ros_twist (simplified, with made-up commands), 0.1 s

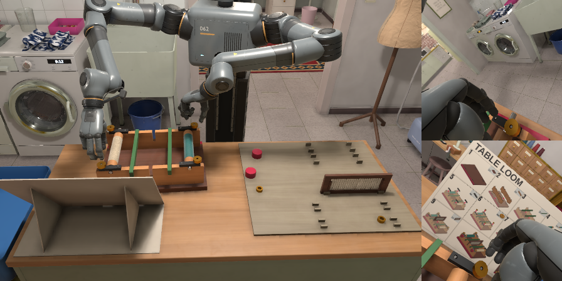R 679 -284 164, 4 1 -100, 98 20 4, 38, tips 17 20 124, 26 74 125, 6 74 125, -13 41 66. L 422 -39 167, -1 -4 -100, 26 96 -4, 37, tips 17 -19 124, 26 -73 125, 6 -73 125, -13 -40 67. Base. Camera 1439 228 839, -79 -16 -60, -21 98 1

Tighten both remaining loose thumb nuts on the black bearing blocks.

right_twist: {linear: {x: -0.086, y: -0.030, z: 0.023}, angular: {x: -0.05, y: 0.06, z: 0.99}}
right_gripper: {position: 0.037}
right_thumb: {thumb_x: 0.000, thumb_y: 0.000, thumb_z: 0.000}
right_index: {index_x: 0.000, index_y: 0.000, index_z: 0.000}
right_middle: {middle_x: 0.000, middle_y: 0.000, middle_z: 0.000}
right_ring: {ring_x: 0.000, ring_y: 0.000, ring_z: 0.000}
left_twist: {linear: {x: 0.088, y: 0.022, z: 0.028}, angular: {x: 0.02, y: 0.00, z: 1.02}}
left_gripper: {position: 0.037}
left_thumb: {thumb_x: 0.000, thumb_y: 0.000, thumb_z: 0.000}
left_index: {index_x: 0.000, index_y: 0.000, index_z: 0.000}
left_middle: {middle_x: 0.000, middle_y: 0.000, middle_z: 0.000}
left_ring: {ring_x: 0.000, ring_y: 0.000, ring_z: 0.000}
cmd_vel: {linear: {x: 0.000, y: 0.000}, angular: {z: 0.00}}
